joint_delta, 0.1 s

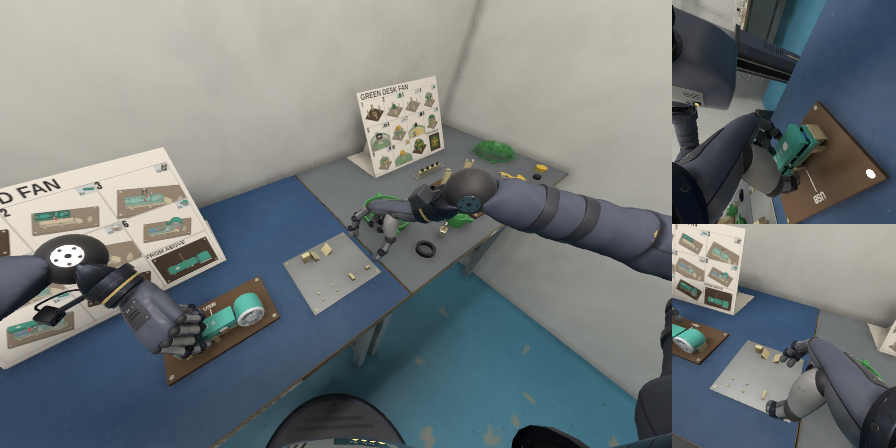R joints 82 59 -81 124 86 -48 42, 442 -80 122, -24 40 -89, 84 54 2, 62, tips 15 8 124, 24 85 125, 6 85 125, -10 40 66, -21 39 59. L joints 38 89 -50 129 126 -72 -130, 300 253 50, 29 -40 -87, 85 52 4, 34, tips 14 -13 124, 15 -80 125, 6 -43 74, -10 -40 66, -22 -39 59. Torso joints 590. Base. Camera 131 -3 503, 70 -3 -72, -4 -100 0

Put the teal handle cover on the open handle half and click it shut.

R500500500500500500500499t500500500i500500500m500500500r500501499l500500500 L503493503498502490513501t500499500i500500500m500500500r500500500l500500500 B500500500
